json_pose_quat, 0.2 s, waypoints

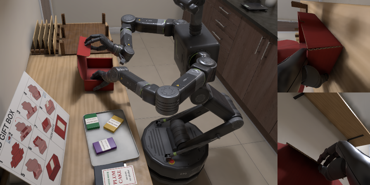R 616 -28 209, 98 -3 -19, 19 -1 98, 1, tips 16 39 123, 26 54 125, 2 56 127, -13 53 123, -27 56 109. L 582 101 20, 68 3 -73, 3 100 6, 6, tips 13 -38 124, 21 -60 124, 4 -58 126, -12 -58 122, -28 -61 109. Base. Camera 558 1152 853, -16 -76 -63, -99 14 7
{"right": {"position": [0.616, -0.028, 0.209], "rotation": [0.455, 0.554, 0.538, 0.444], "gripper": 0.001, "thumb": [0.016, 0.039, 0.123], "index": [0.026, 0.054, 0.125], "middle": [0.002, 0.056, 0.127], "ring": [-0.013, 0.053, 0.123], "little": [-0.027, 0.056, 0.109]}, "left": {"position": [0.582, 0.101, 0.020], "rotation": [0.364, 0.026, 0.931, 0.024], "gripper": 0.006, "thumb": [0.013, -0.038, 0.124], "index": [0.021, -0.060, 0.124], "middle": [0.004, -0.058, 0.126], "ring": [-0.012, -0.058, 0.122], "little": [-0.028, -0.061, 0.109]}, "base": [0.000, 0.000, 0.000]}

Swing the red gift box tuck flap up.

{"right": {"position": [0.620, -0.028, 0.200], "rotation": [0.446, 0.561, 0.546, 0.433], "thumb": [0.014, 0.038, 0.123], "index": [0.023, 0.055, 0.125], "middle": [0.002, 0.057, 0.128], "ring": [-0.013, 0.054, 0.123], "little": [-0.027, 0.057, 0.109]}, "left": {"position": [0.581, 0.101, 0.014], "rotation": [0.360, 0.029, 0.932, 0.025], "gripper": 0.008, "thumb": [0.013, -0.037, 0.124], "index": [0.021, -0.061, 0.124], "middle": [0.004, -0.060, 0.126], "ring": [-0.012, -0.059, 0.122], "little": [-0.028, -0.063, 0.109]}}
